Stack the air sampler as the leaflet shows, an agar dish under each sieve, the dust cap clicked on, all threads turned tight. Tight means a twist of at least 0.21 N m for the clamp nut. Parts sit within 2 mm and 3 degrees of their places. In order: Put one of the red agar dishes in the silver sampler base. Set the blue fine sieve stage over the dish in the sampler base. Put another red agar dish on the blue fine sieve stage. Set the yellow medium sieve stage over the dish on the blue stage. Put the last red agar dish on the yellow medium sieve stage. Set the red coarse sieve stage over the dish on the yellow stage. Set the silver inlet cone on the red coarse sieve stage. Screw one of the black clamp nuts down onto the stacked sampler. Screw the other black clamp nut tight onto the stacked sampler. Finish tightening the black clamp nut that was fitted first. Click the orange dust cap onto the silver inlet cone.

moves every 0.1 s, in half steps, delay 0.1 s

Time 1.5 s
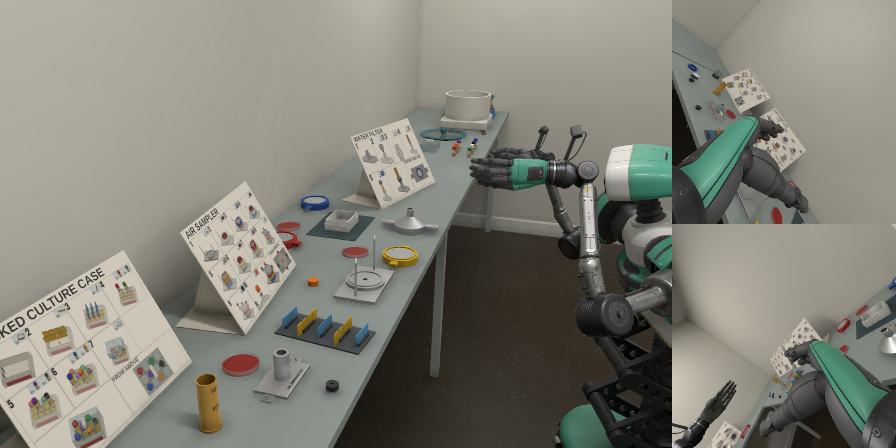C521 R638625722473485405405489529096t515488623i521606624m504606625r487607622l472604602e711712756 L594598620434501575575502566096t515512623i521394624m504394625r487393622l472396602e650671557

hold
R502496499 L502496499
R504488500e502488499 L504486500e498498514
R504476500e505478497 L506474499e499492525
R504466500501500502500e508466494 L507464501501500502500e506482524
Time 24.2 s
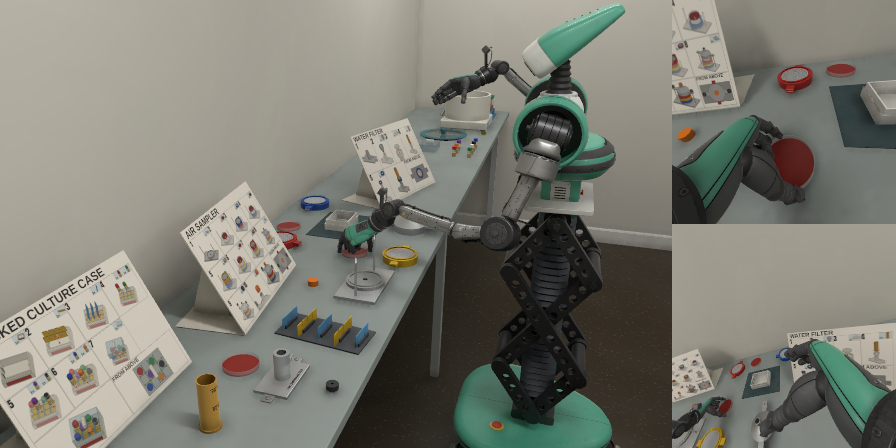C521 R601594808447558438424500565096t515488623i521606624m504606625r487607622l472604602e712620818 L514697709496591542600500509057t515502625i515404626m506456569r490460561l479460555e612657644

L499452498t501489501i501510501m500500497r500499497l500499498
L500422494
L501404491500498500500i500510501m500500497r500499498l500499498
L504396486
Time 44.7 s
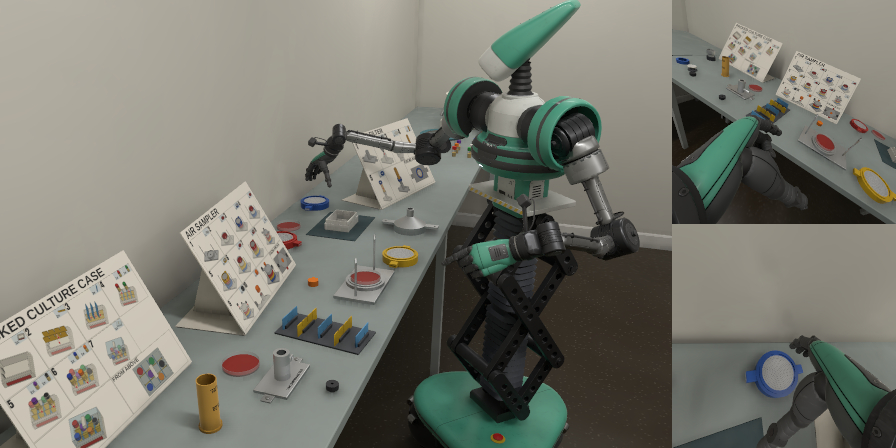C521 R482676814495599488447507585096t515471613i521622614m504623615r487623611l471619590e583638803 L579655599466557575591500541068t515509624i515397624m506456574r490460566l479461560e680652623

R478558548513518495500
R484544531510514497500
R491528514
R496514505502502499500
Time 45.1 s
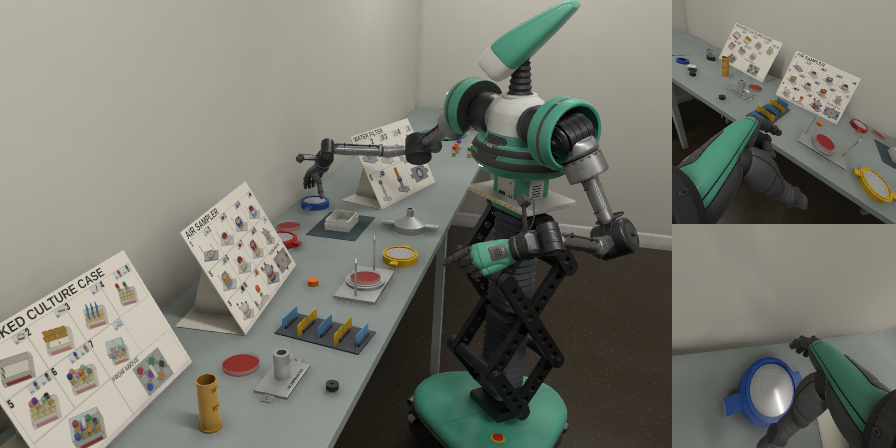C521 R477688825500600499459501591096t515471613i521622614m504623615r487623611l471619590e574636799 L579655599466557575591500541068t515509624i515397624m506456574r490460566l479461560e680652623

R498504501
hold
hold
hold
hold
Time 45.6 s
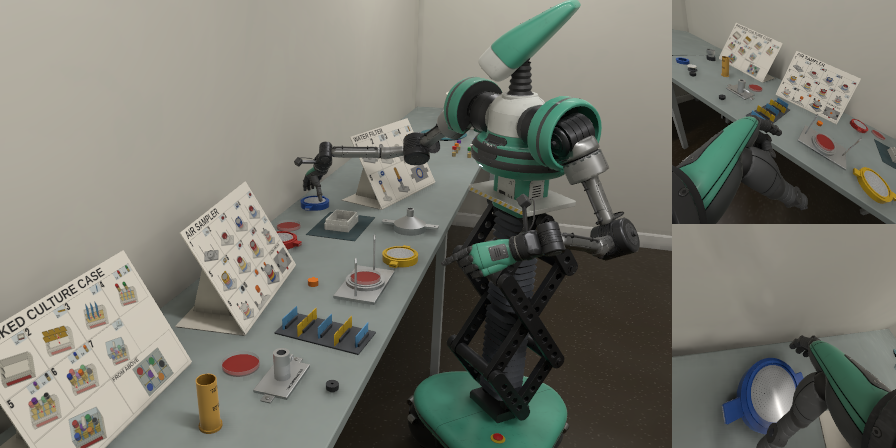C521 R477690826500600500460500592096t515471613i521622614m504623615r487623611l471619590e572636798 L579655599466557575591500541068t515509624i515397624m506456574r490460566l479461560e680652623

hold
hold
R500500500
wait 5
R501506493
R501514488
R502520486
R501524488
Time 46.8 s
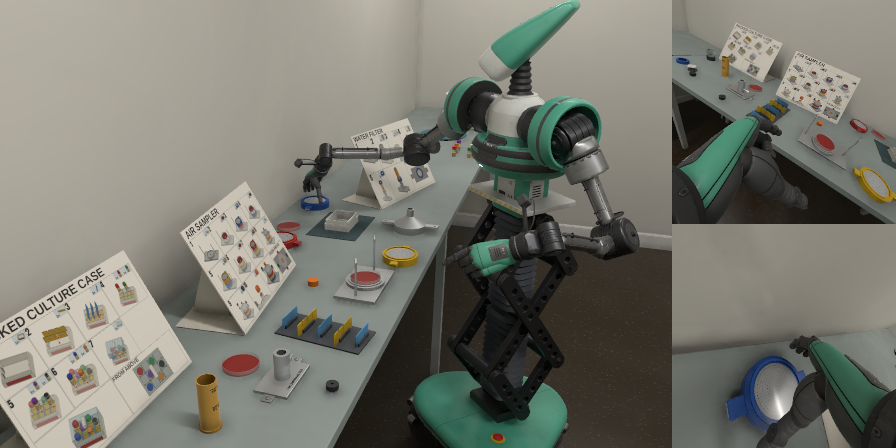C521 R477692824500600500460500592096t515471613i521622614m504623615r487623611l471619590e573637797 L579655599466557575591500541068t515509624i515397624m506456574r490460566l479461560e680652623

R502528490500498500500
R502530495
R502524499
R500516500
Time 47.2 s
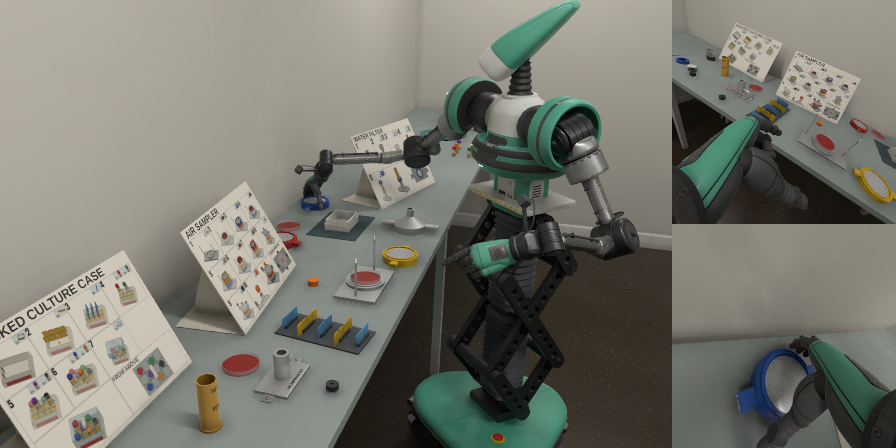C521 R477698822500600500459500591096t515471613i521622614m504623615r487623611l471619590e572639795 L579655599466557575591500541068t515509624i515397624m506456574r490460566l479461560e680652623

R500512500
R500510500
R500510500
hold
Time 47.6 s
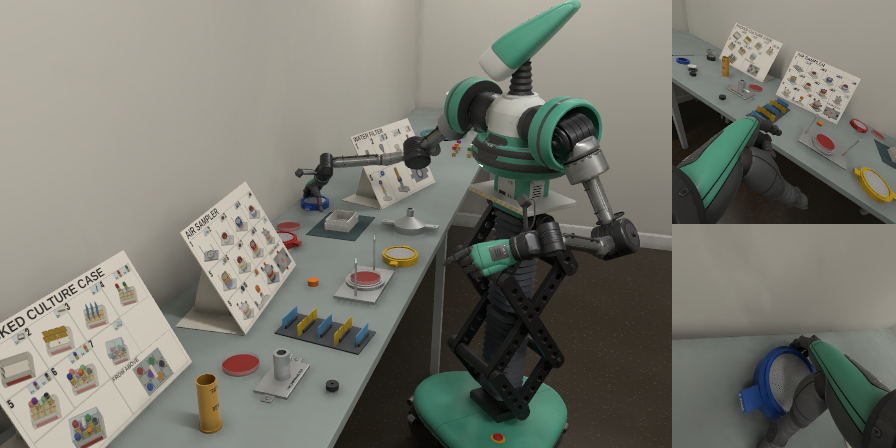C521 R477700822500600501459499591096t515471613i521622614m504624614r487623611l471619590e572639794 L579655599466557575591500541068t515509624i515397624m506456574r490460566l479461560e680652623

hold
R500508500497500499500t500504503i500497502m501498501
Rt500509505i500494502m501497501
R502498499t501511506i500494503m501496502
R502484499t501510505i500496502
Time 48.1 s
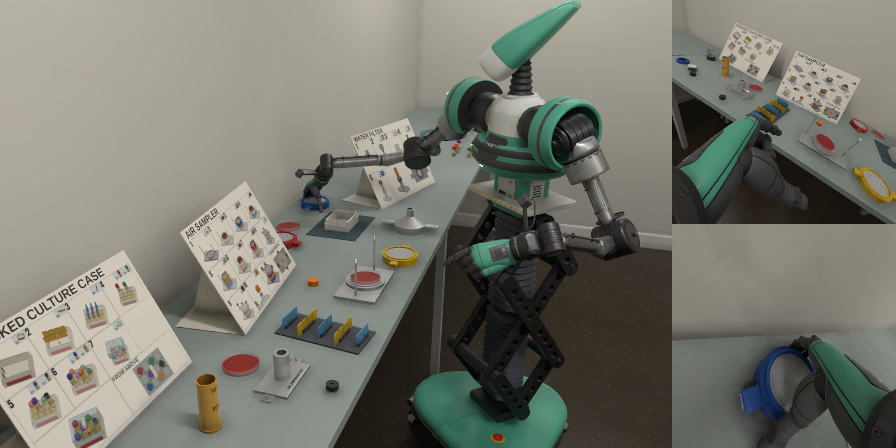C521 R477699822499600501459499591096t515475615i521618616m504622614r487623611l471619590e573639794 L579655599466557575591500541068t515509624i515397624m506456574r490460566l479461560e680652623

R500482500t500505503i500499501m500498501
Rt500492496i500506497m500503500
R500496500m500503499
Rt500495497i500502500m500500501r500498501l500498502
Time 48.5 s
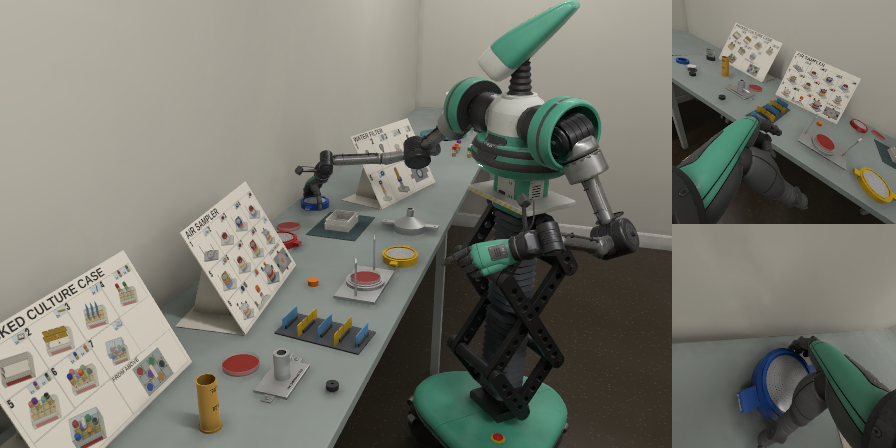C521 R477697822500600500459500591096t515475616i521620615m504622615r487623611l471619590e573639795 L579655599466557575591500541068t515509624i515397624m506456574r490460566l479461560e680652623

Rt500503502i500495504m500495504r500495504l501495505
Ri500494504r500495504
Rt500504502i500493504m500494503r500495504l500495504
Ri500494504m500494504r500494504l500495504
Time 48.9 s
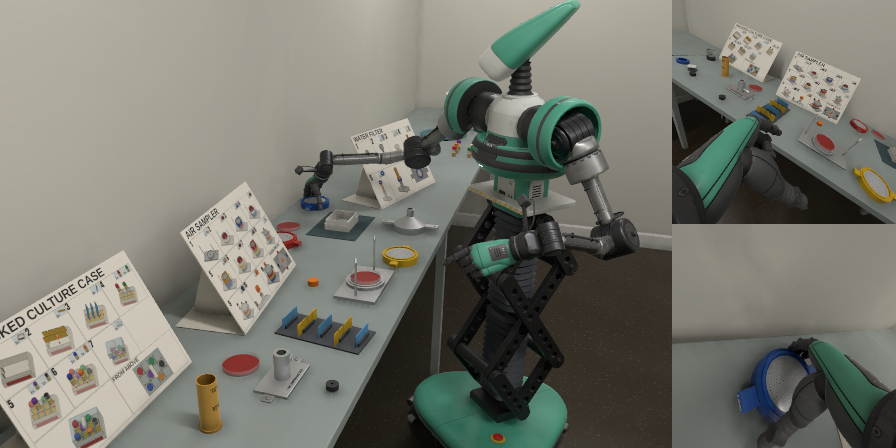C521 R477697822500600500459500591096t515476616i521616618m504618619r488618615l472614595e573639795 L579655599466557575591500541068t515509624i515397624m506456574r490460566l479461560e680652623

Rt500502501i500495503m500495503r500494504l500495504
Rt500502501i500499500m500495503r500494503l500495504
Rt500503502m500495503r500494503l500496503
Rt500504502i500501499m500495503r500494502l500494504
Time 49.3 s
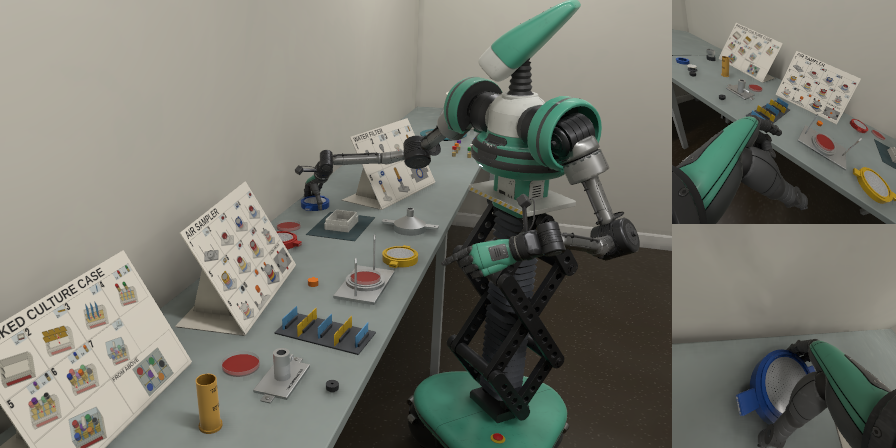C521 R477697822500600500459500591096t515479618i521612620m504611623r488611620l472608600e573639795 L579655599466557575591500541068t515509624i515397624m506456574r490460566l479461560e680652623

Rt500504502m499500500r500495502l500494504
Rt500505503i500501500m500500499r500496501
Rt500504503l500497502
Rt500504503r500499500l500497501
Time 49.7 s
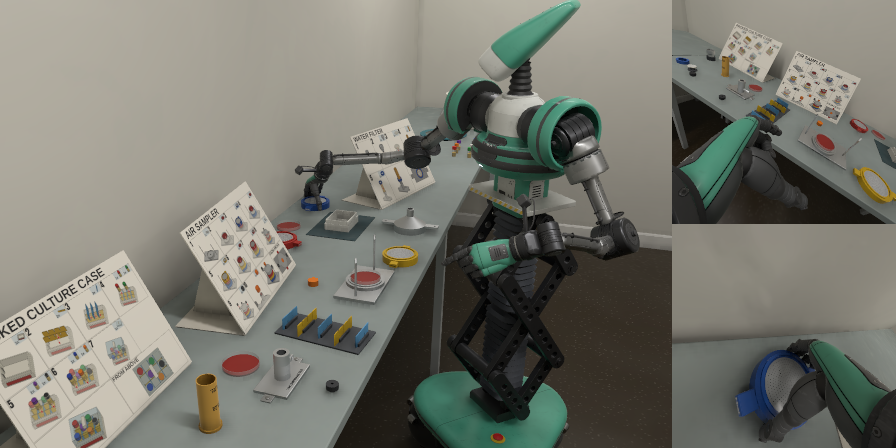C521 R477697822500600500459500591096t515483621i521614620m504611623r488606621l472602604e573639795 L579655599466557575591500541068t515509624i515397624m506456574r490460566l479461560e680652623

Rt500509502i500495502m500497501l500503498
Rt500522504i500489503m500493501
Rt500532504i500484504m500489502r500497501
Rt500529503m500488502r500495502
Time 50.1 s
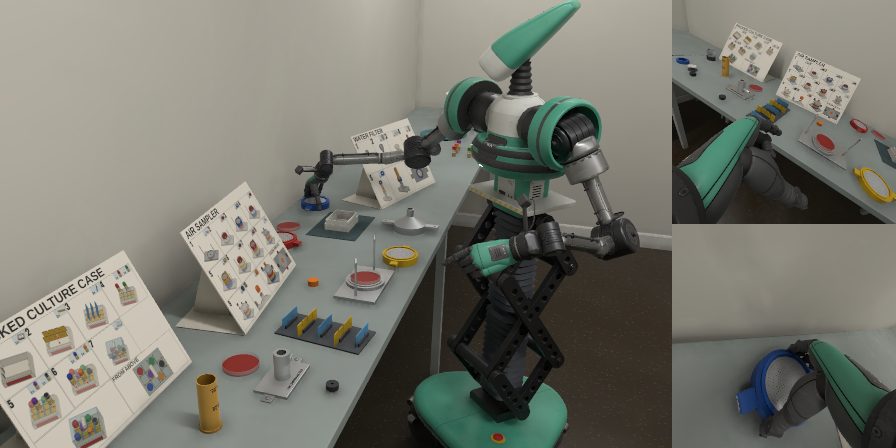C521 R477697822500600500459500591096t516488622i521609621m504610623r487607621l473601604e573639795 L579655599466557575591500541068t515509624i515397624m506456574r490460566l479461560e680652623

Ri499487504m500487502r501492502
Rt499526503r501493502
R500498500r501492502
Rt498526503i499486504
